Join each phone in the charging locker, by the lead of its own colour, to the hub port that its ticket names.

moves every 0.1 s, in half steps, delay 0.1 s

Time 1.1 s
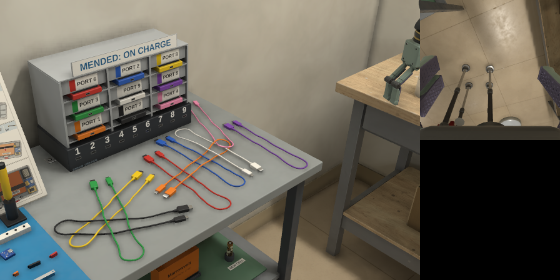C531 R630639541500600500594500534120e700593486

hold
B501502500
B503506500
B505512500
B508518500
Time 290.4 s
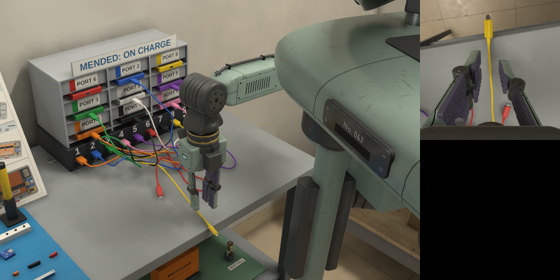C531 R501667470501600499416500445024e570617528

R500510502500500500489
R498522502502500502500
R498534502
R500542502502498502500
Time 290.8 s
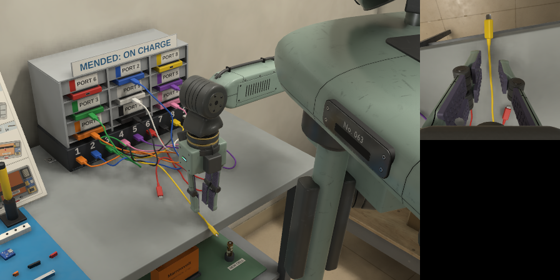C531 R501670470500600499416500445021e570618528

R500536502
R500522500
R500510500
hold
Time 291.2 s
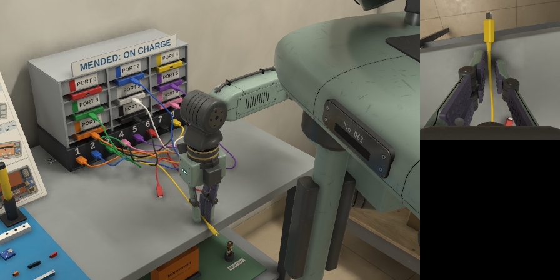C531 R501677470500600500417500445013e570622529

hold
R500500500500500500487
hold
hold
hold
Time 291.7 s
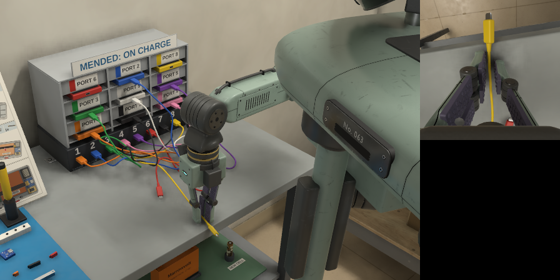C531 R501677471500600500417500445008e570623529

hold
hold
R502490502e504486498
R504480506502498500500
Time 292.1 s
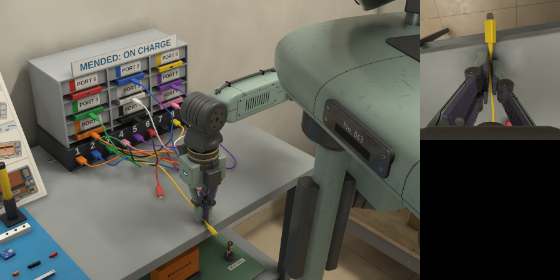C531 R501677470500600500417500445002e570623529

R514474519504488496500
R525474536505474492500
R530482548509462489500e534480495
R530492552511454489500e537454489
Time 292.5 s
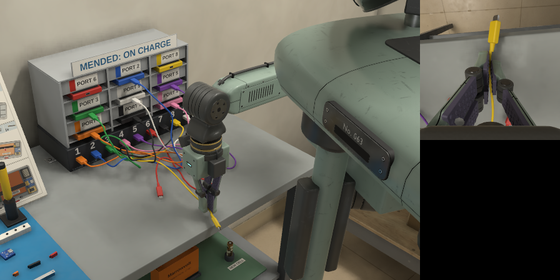C531 R504672475502600502423503437002e574619528

R524498554515450489500e529456490
R519502557517448489500e525460490
R513504559517448491500e527454486
R509504559515452493500e527468486
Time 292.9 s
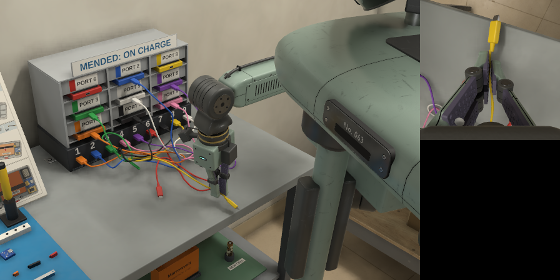C531 R509671487508599515451516414002e581611526

R507508556514460495500e529492492
R504514550510472497500
R502516530506486500500
R501514514502496500512
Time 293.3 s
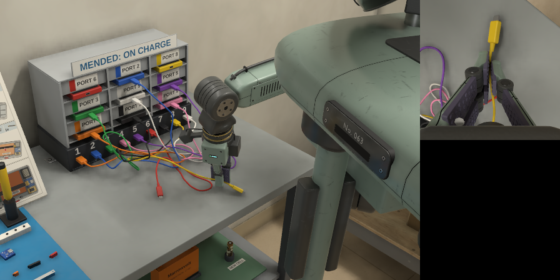C531 R511673498506596526478526406002e587608524

hold
R498502500
hold
R500500500500500500520
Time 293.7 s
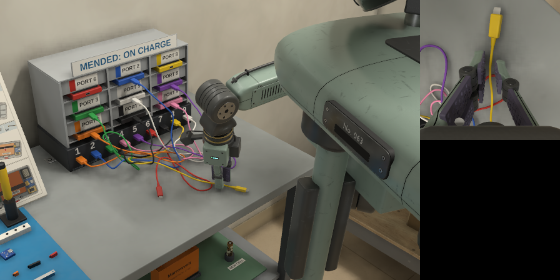C531 R511675500506596527480527406014e588609524

R500492500
R502482500498500500500
R510476499486500495500
R522476500473502490500
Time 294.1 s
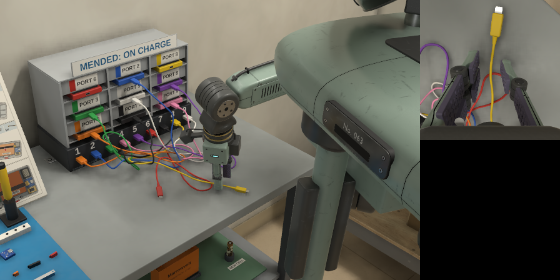C531 R511673500506596526480527406032e588608524

R528484500465504487500
R528490500465504487500
R522496498473502490500e518514497
R516498499483500493500
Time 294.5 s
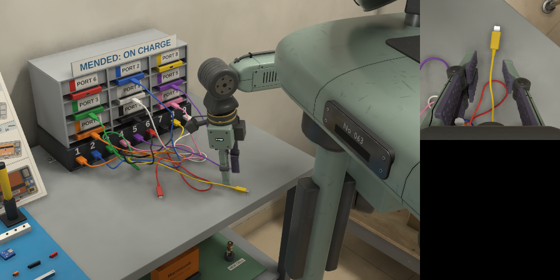C531 R516670500514599504479506402034e594613523

hold
R502500500
hold
hold
R504506496500506500487
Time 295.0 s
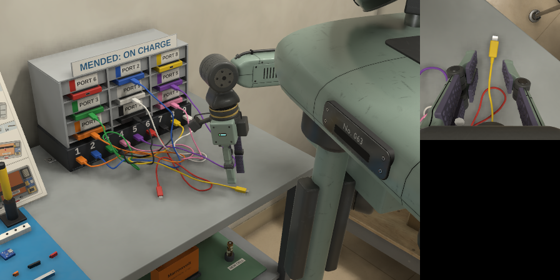C531 R518669500517599496479500402034e596613522

R505512494500512500500
R505524494500516500500
R506532496500514500500
R504528498500508500500
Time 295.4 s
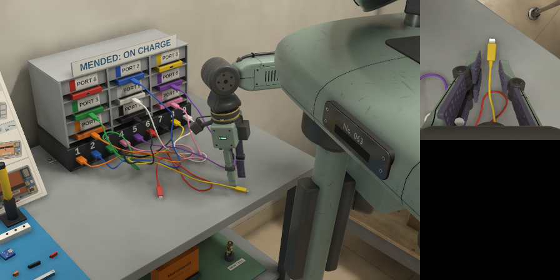C531 R519672499517598495472500404021e597615522

R500520500
R500510500
hold
R500502500500500500479
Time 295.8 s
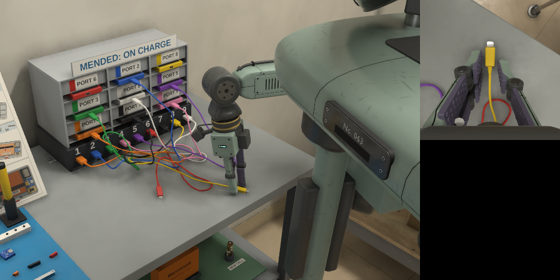C531 R520676499516598494469500405021e597617522

hold
hold
hold
hold
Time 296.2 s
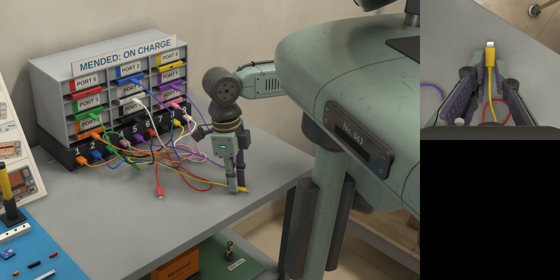C531 R520677499516598495469500405013e598617522

hold
hold
hold
R500488500e500486498
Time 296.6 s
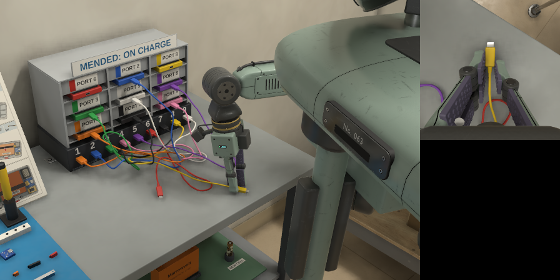C531 R520677499516598495469500405012e598617522

R498470500500504500500
R488446505500520500500
R479430508500538500500
R469426513500558500500e485448493
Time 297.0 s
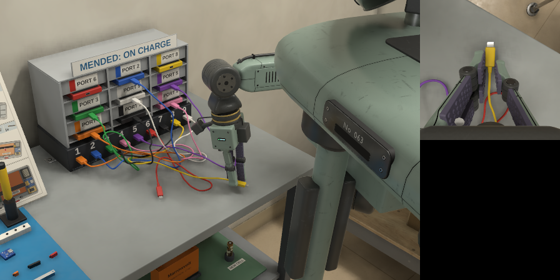C531 R518670499516599494463500407012e597613522

R463428515500574500500e483440489
R459434517498582500500e485442487
R461442517498584500500e491450487
R466448521500586500500e497454484
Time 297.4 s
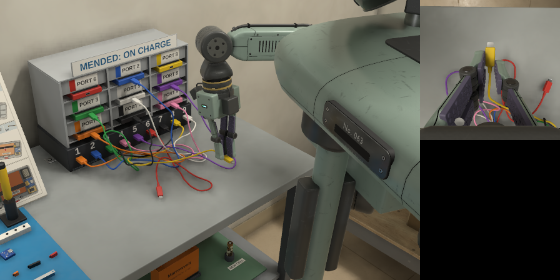C531 R511655502511598486422500438012e594601520

R470448523500586500500e499478492
R472448526502588500500e503482492
R476454528504586500500e502488494
R480454528508586499500e500500500
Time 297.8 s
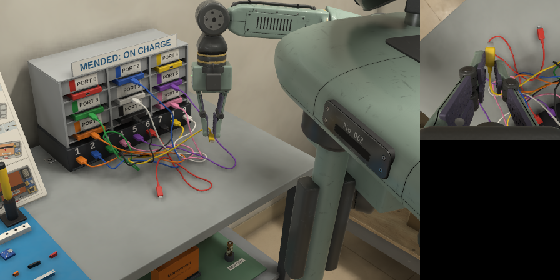C531 R504643507500598483400500497012e593595518

R482456530512588501500e500494498
R483458534514590503500e500486494
R483460536514588505500e498486494
R485466541513586507500e498486494
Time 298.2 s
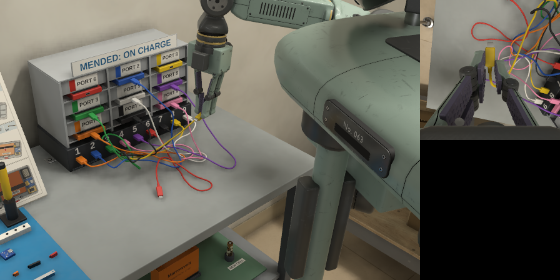C531 R500633513491599493419496559012e594593517

R488470547513588507500e496494498
R490476551511588509500e496498500
R491482557509588511500e492502503
R493488561505586514500e496494498
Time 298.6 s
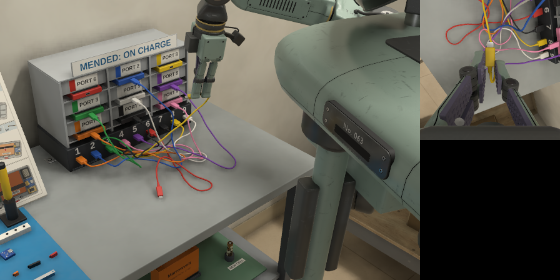C531 R497627523486599510471487595012e593591516

R493492565499584514500e492502505
R492496571495582514500e483512511
R486502575491582513500e475506510
R476510578489576511500e463500509
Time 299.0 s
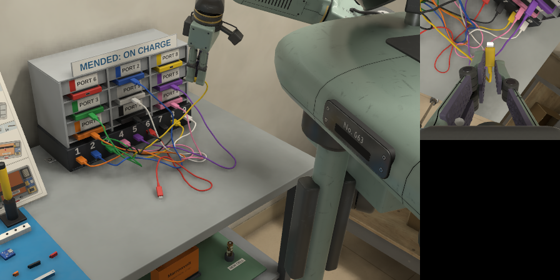C531 R495625537486597519534487593012e590592518

R466516575487566509500e451502512
R461522563489540507500e451508514
R462520547494514504500
R472512530498502502500
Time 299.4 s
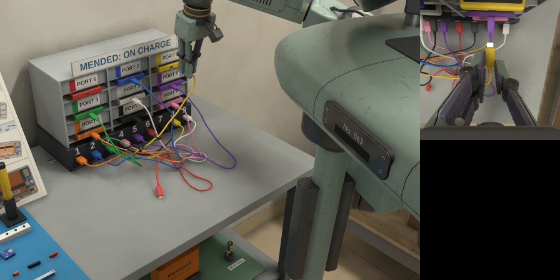C531 R489628553488598515573499568012e580593520

R483504515
R493500507
hold
hold
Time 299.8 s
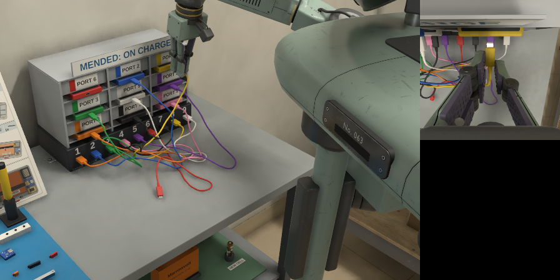C531 R485629558487598514574500567012e575594522

hold
R498500500
R494500504
R493500509
R495500508
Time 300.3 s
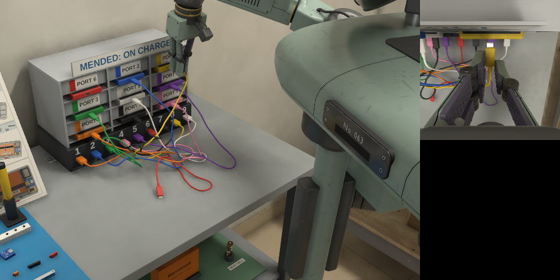C531 R484629558487598514574500568012e575594522

R495500506
R493500509
R491500511
R489500511
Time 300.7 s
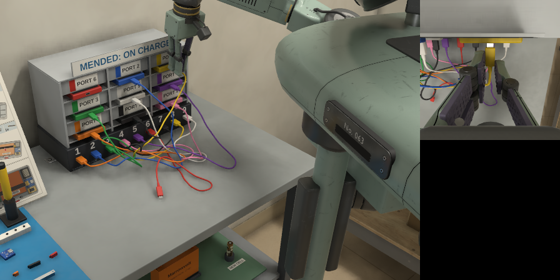C531 R484629559488598513574500568012e573595522

R489502513
R487502515
R485502515
hold
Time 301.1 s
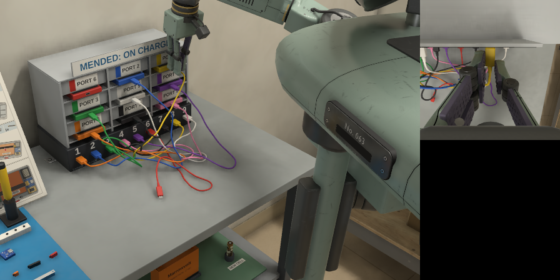C531 R483629560488599512574500568012e571595522

hold
R494502504
R498500500504500504510
R498500500502500504508
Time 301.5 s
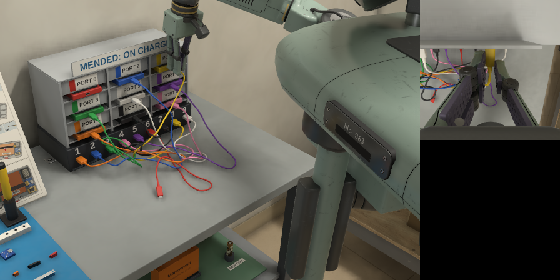C531 R483629560488598513574500568012e571595522

hold
R502500500
R502498500
R504486496502500500500
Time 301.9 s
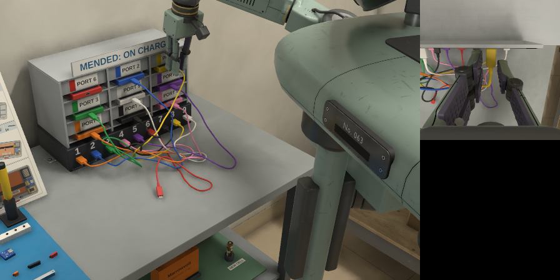C531 R483629560487598514574500568020e572595522

R511474487506498498520
R527462466514492495500e535466481
R544458444518480495500e556462475
R544474424515460493500e563480481
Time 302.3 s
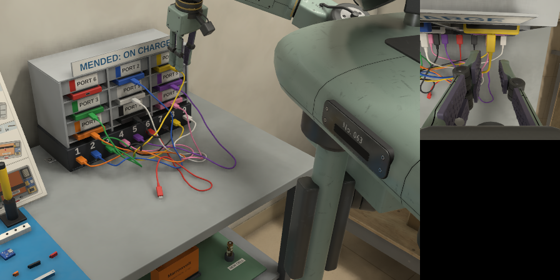C531 R487623555488597520571494571027e576591520

R535496411509438489500e555502489
R521514412503426486500e538518499
R515522414501418486500e523528506
R507524419499416486500e509532513
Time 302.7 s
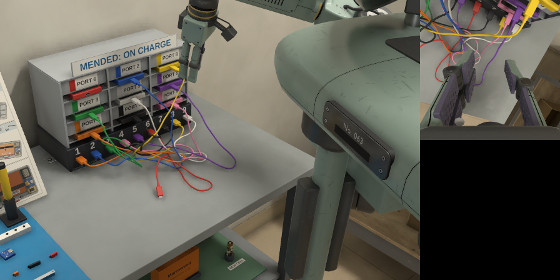C531 R493623537486597521531484594040e587590518

R504526421495414484500e497534516
R496530428491414487500e484542521
R491536435485414489500e476552524
R483540441483414491500e473530516
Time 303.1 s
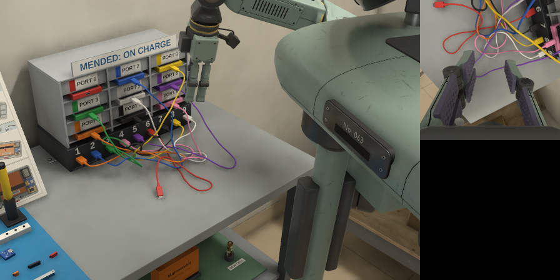C531 R494628521486599509468487594040e588598521

R475544444484414495500e467526515
R470546448484416497500e455540520
R464552453486414499500e451530516
R458558455490414501500e441524513
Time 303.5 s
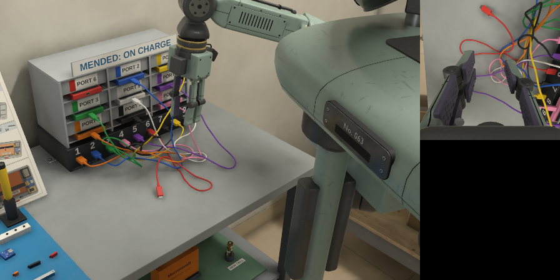C531 R488638509491599489417499556040e580605525

R454560456496416500500e431534514
R455566460498422500500e425546512
R459572461500428500500e430548508
R468570471500442502500e448542504
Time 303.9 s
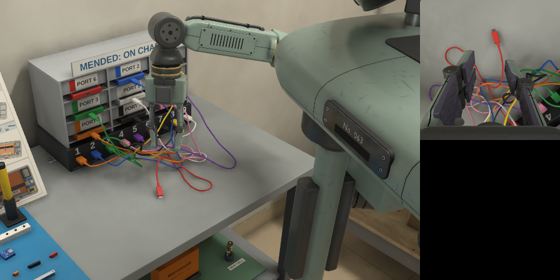C531 R478652500500598482400500499040e566613527

R480560482500460502500
R491540493500482502500
R498526496500494500500
R500510500
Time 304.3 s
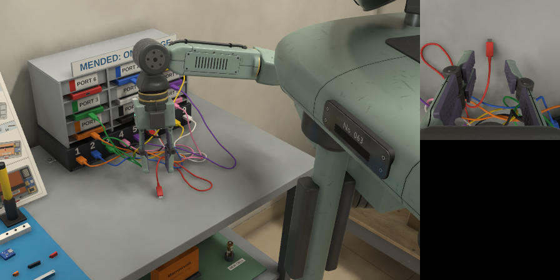C531 R475663496504598483403500474040e558620528

hold
hold
R500506498508500503480
R502512496519500507500
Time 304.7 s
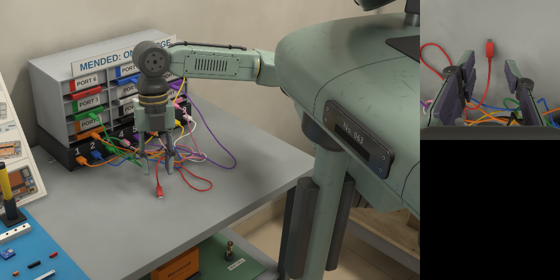C531 R475664496504599484403500474040e558621528

R504518494533500509500
R503522492543502511500e498464496
R501530490541500511500e492464495
R502534494531500508500
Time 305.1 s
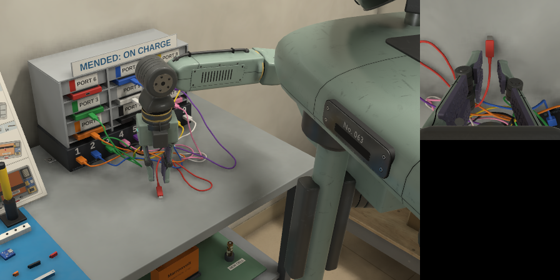C531 R475669495497600509403500474020e558617528

R502530498516500505500
R500520498
R500510498
R500504500500500500480
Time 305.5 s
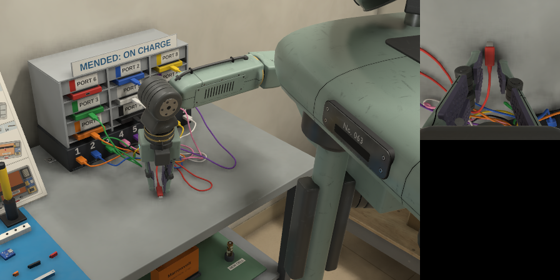C531 R475674494494598520403500474020e557615527

hold
hold
hold
hold
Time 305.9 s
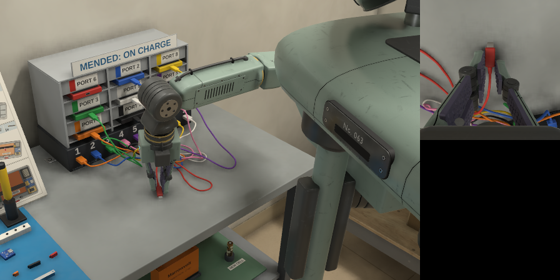C531 R475675494494598520403500474013e557615527

hold
hold
hold
R500486500
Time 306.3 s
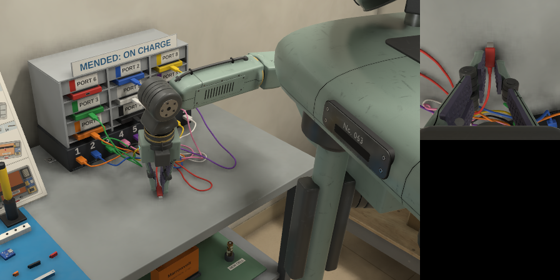C531 R475675494494598520403500474012e557615527

R500468500500504500500
R500444496498518500500
R498424494494536498500e483458489
R495412490490558499500e479448486
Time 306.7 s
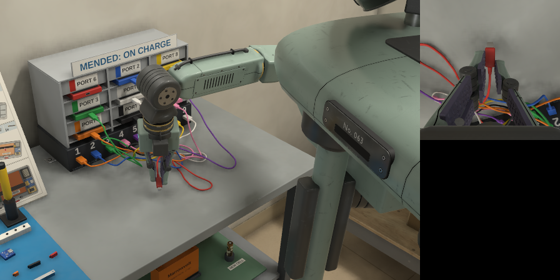C531 R475666493496598519401499483012e556612527

R493416489488574499500e477450484
R491420491488582501500e483456485
R488426495488584503500e491456485
R482432497493588507500e495450482
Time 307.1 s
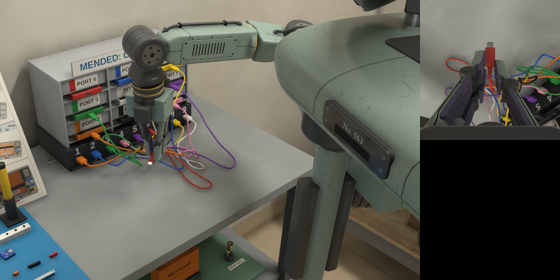C531 R474648492504599510407500537012e552602524

R478436502499588508500e494446478
R476438504505586510500e496442474
R472442506509586513500e492446473
R469444511513588517500e484466479
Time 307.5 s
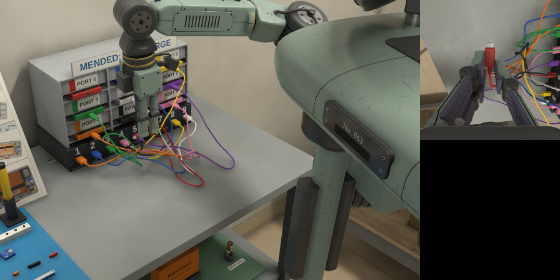C531 R469634492502600508449494586012e551591519

R465450513518584519500e473486486
R458458522518582523500e471488486
R450470528514582527500e469496490
R445490539504582528500e472516502
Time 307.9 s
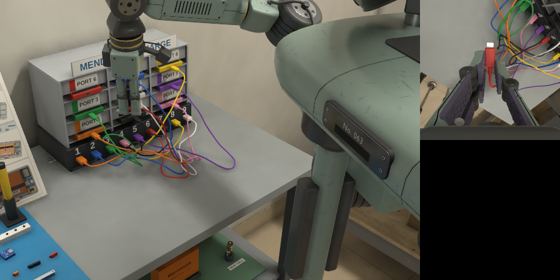C531 R461624496496598520511480597012e546585515

R444508547492578529500e478522506
R440522555488574527500e482522505
R441528559486566523500e480524506
R448528556487538513500e478528506
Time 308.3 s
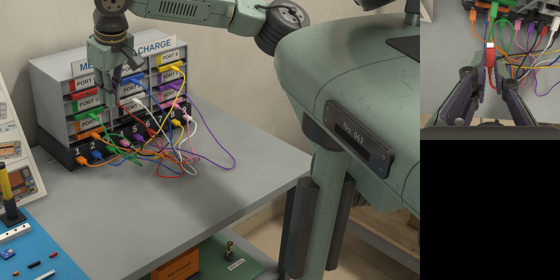C531 R448626506489597520565492576012e540589516

R458524548491514507500e478526504
R471514532e482514499
R483506517
hold
